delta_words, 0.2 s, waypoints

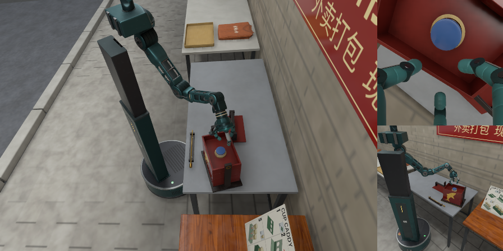R 106 1067 810, 14 98 -11, -22 14 97, 58, tips 0 -38 152, 32 19 152, -32 19 152. Base. Camera 2121, -7 75 65, 100 10 0

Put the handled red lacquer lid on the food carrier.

R right 33 up 7 away 37 tipnear 3 ccw 2 tipright 3 open 1t500499500i500500500m499500500 B500500500
